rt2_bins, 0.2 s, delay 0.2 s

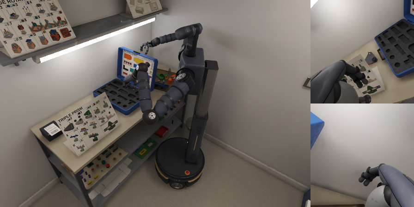R 502 -585 293, 32 -4 -95, 72 -64 27, 54, tips 15 13 124, 24 82 126, 7 81 126, -10 40 66, -21 39 60. L 436 202 386, 0 0 -100, -94 34 0, 21, tips 15 -29 125, 24 -65 125, 7 -65 125, -10 -41 66, -21 -39 60. Base. Camera 119 1305 1192, 10 -76 -64, -99 -15 2

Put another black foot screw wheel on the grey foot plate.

0 128 119 105 129 138 122 112 128 128 128 128 128 128 128 128 128 128 128 128 128 128 128 128 128 128 128 128 128 198 128 128 128 128 128 128 128 128 128 128 128 128 128 128 128 128 128 128
